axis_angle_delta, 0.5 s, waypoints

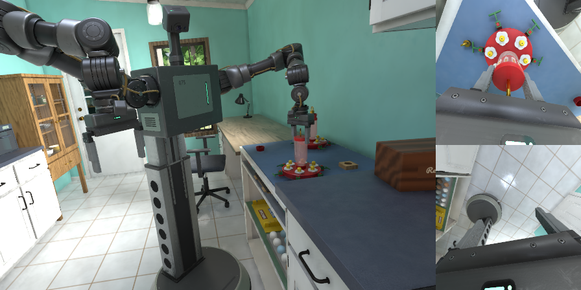R 315 -472 310, 0 0 -100, 0 -100 0, 110. L 463 305 180, 0 0 -100, -96 28 0, 57. Base. Camera 893 -768 481, -63 73 -25, 77 63 -10

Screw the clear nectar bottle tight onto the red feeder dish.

right position: 0.1 0.1 0.0; rotation: -0.37 0.93 0.03 0.1
left position: -0.1 0.0 -0.1; rotation: 0.25 -0.04 -0.97 0.8; gripper: 7.2
base: 0.0 0.0 0.0
